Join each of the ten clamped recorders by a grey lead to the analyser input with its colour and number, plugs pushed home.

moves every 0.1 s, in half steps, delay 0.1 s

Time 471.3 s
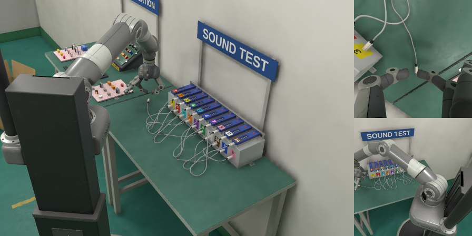C535 R465763687497600500401497511016t500479658i530623659m500519660r470625657e452643604

R492530512501492501500
R497516503
R500504500
hold
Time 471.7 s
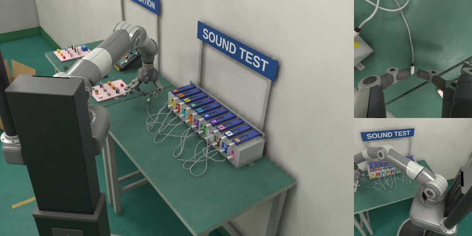C535 R464767689496600500400497508016t500479658i530623659m500519660r470625657e451648605

hold
R499520499
R497538497
R496546498
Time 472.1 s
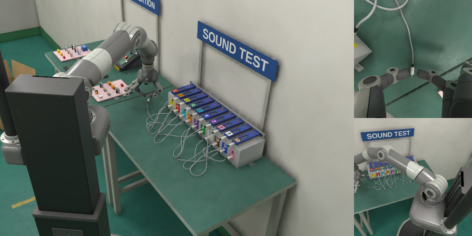C535 R463772688496600500400496508016t500479658i530623659m500519660r470625657e451651606

R499540501
R499534499
R500522500
R500510500
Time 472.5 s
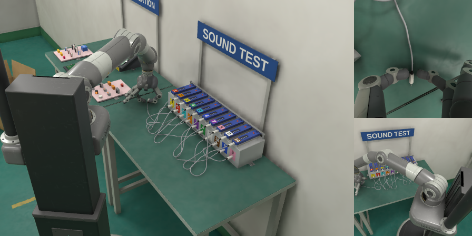C535 R463779689496600500400496508016t500479658i530623659m500519660r470625657e450657606

hold
hold
Rt500504500i500502498m500496500
Rt500505500m500495500
Rm500495500
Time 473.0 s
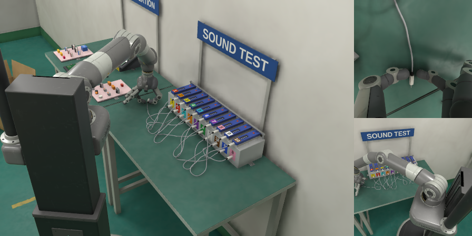C535 R463779689497600500400497508011t500481658i530622659m500516660r470625657e450657606

Rt500504500m500495500
Rt500503500m500495500
Rt500503500m500495500
Rt500504500m500495500
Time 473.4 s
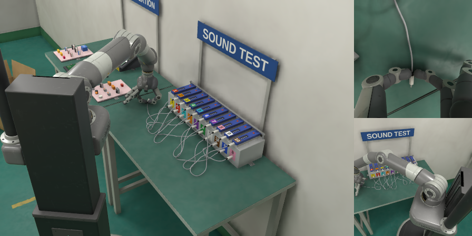C535 R463779689497600500400497508002t500485658i530622659m500510660r470625657e450657606

Rt500504500m500496500
Rt500500499m500499499
R500496500t500501498i500501499m500496497r500498502
R500492500i500496503m500495496r500493506
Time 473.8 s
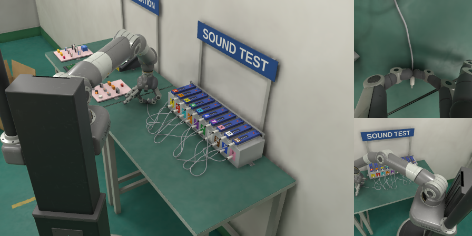C535 R463779689497600500400497508000t500486658i530622660m500509660r470625657e450657606

R500484500t500503498i500493505r500492507
R500478500t500503499i500493505m500495498r500491507
R500470500i500497502r500492506
R500466500i500501500
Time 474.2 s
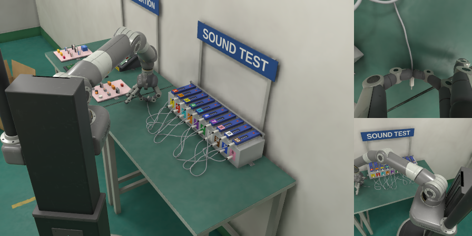C535 R463774689497600500400497508000t500487657i530609670m500508660r470614665e450653606

R500470500i500502498r500493505
R500478500
R500488500i500499500r500495503
Ri500494503
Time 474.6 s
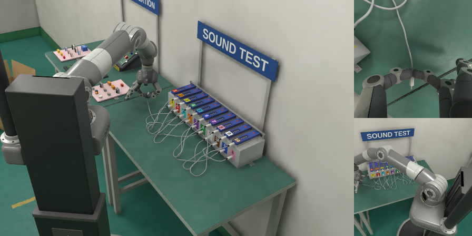C535 R463769689497600500400497508000t500487658i530610668m500508660r470608670e451649605

Ri500493504
Ri500493504r500497501
R500498497500502500500i500494503r500496502
R508488485500512497500
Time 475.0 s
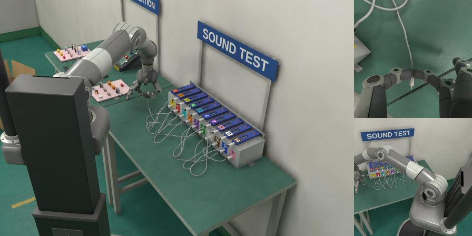C535 R463769688497600500400497508000t500487658i530602672m500508660r470604672e451649605

R515476469500524497500r500496502
R526458451499540496500
R535446435499554493500
R539436425497562491500
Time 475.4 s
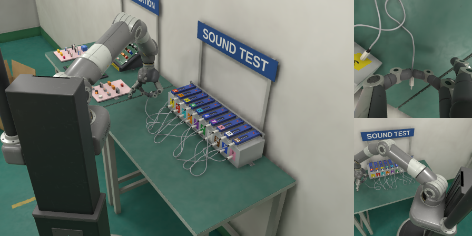C535 R468761678501600501407501537000t500487658i530600673m500508660r470601673e452632601

R540434419493566493500
R540438422493564493500
R539452431493560493500
R540494458494544497500
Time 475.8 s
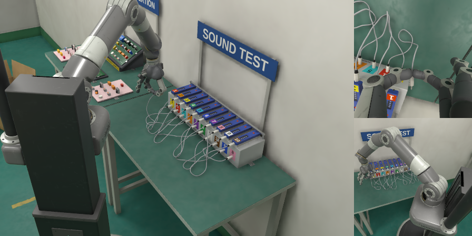C535 R477748661506600496436507576000t500487658i530600673m500508660r470601673e450614593

R537534487494524500500
R535538508
R528518515
R514504509
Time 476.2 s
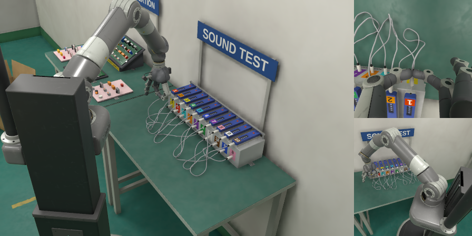C535 R484754661505600493444509582000t500487658i530600673m500508660r470600673e453621595

R506500503501500499500
hold
hold
hold
R503498503
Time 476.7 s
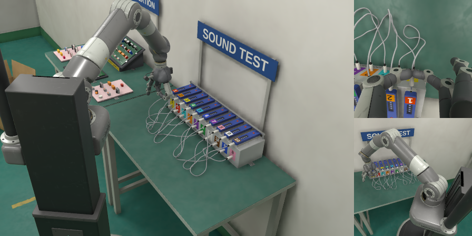C535 R485754661505600493444509583000t500487658i530600673m500508660r470600673e453622595

R505496506
R507498504
R506502503
R506504503
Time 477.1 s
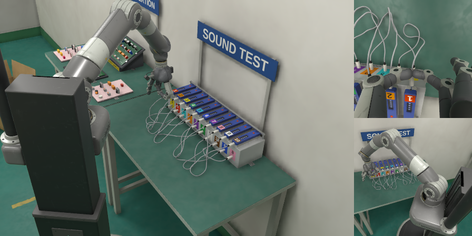C535 R486754662506600493444509583000t500487658i530600673m500508660r470600673e454623596

R506504503
R507502502500498500500
R508500503
R506500503500498500500
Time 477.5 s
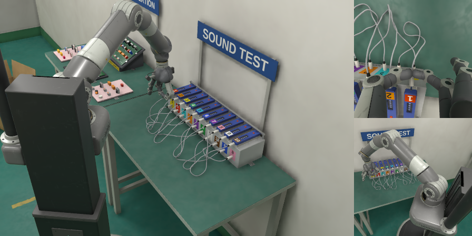C535 R488754663505600493443509582000t500487658i530600673m500508660r470600673e454624596

hold
hold
R503492503501498499500
R503486503503496497500
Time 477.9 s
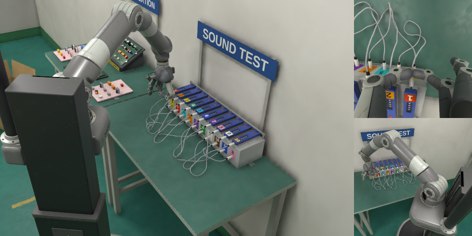C535 R488754663506600493443509582000t500486658i530600673m500508660r470600673e454624596

R504484504503494494500
R505488506503492494500
R505492506504492496500
R505494506503492497500
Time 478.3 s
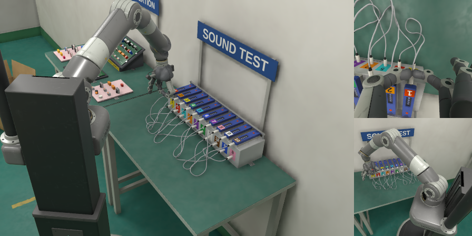C535 R488752664509600496439509579000t500486658i530600673m500508660r470600673e453621595

R510494507
R512498510501496499500
R515496513
R518492513
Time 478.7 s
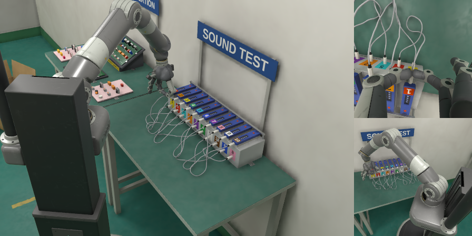C535 R489752664510599497437509577000t500486659i530600673m500508660r470600673e454621595

R517494512
R515496510
hold
hold
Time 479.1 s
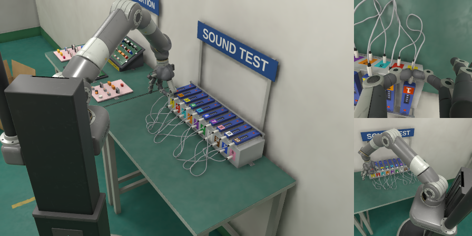C535 R490752665509599497437509577000t500486659i530600673m500508660r470600673e454622595

R507494504
R499494499
R496494498
R496496498
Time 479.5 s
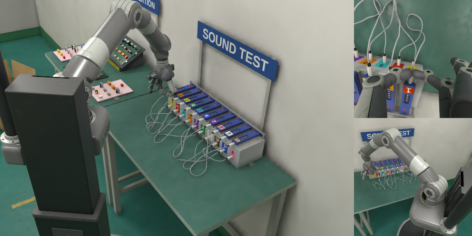C535 R490752664510599497437509577000t500486659i530600673m500508660r470600673e453621595

hold
hold
Rt500502499m500498499
Rt500501500m500500501
Rt500498500m500502500
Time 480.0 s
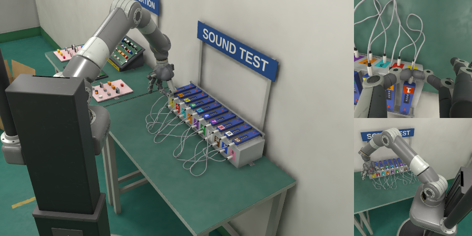C535 R489751664510599497436509577000t500485659i530600673m500508660r470600673e453620595

Rt500497500m500503500
Rt500495500m500505500
Rt500493500i500509495m500510500r500509495
Rt500496499i500515491r500515491
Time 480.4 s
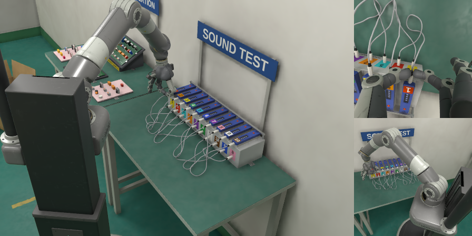C535 R489751664510599497436509577006t500482659i530600673m500511660r470601673e453620595

Ri500516490r500516490
Ri500514490r500515489
Ri500511492r500511492
Ri500508494
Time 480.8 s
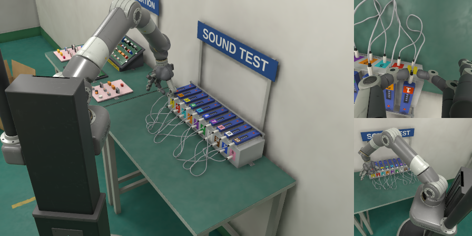C535 R489751664510599497436509577016t500479658i530618663m500519660r470618662e453620595

Ri500505496r500504497
hold
R500498500r500502498
R497488497
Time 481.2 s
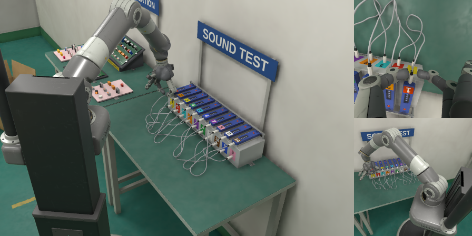C535 R489751664510599497436509577017t500479658i530623658m500519660r470624658e453620595

R490474493i500502498
R474462483500502500500
R457456472
R448446464503504503500
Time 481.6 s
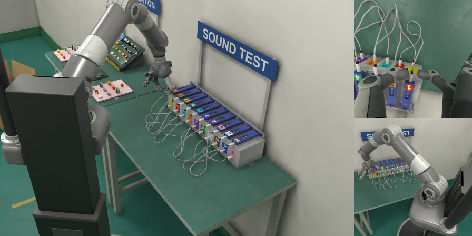C535 R484744661510599498437508577017t500479658i530623659m500519660r470625657e450611591

R446434463505510506500
R453432467505512506500t500492500m500508500
R460440472504512507500t500483502m500516501
R468456480503510506500t500481507m500521508
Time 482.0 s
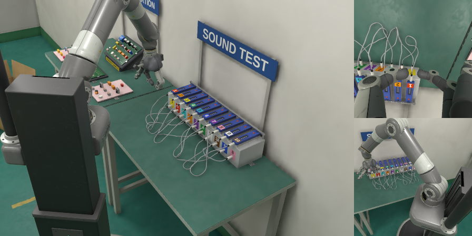C535 R473730654507600502443502582028t500474659i530623659m500525661r470625657e444596581

R479470487501506504500t500485507m500516508
R488484492
R497494497
hold
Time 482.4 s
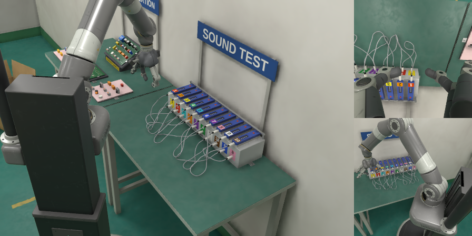C535 R470725652505600503445500584058t500459665i530623659m500540669r470625657e443593578

Rt500498501
Rt500499500
Rt500500499
Rt500499500
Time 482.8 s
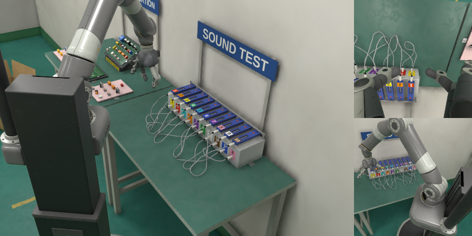C535 R470725652505600502445501584060t500457667i530623659m500541669r470625657e443593578

Rt500499500
Rt500500501
hold
hold
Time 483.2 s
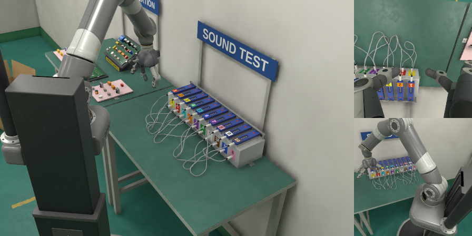C535 R470726652505600502445501584060t500457667i530623659m500541669r470625657e443593578

hold
hold
hold
hold
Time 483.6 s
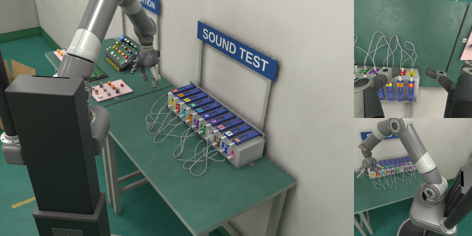C535 R470726652505600502445501584060t500457667i530623659m500541669r470625657e443593578

done
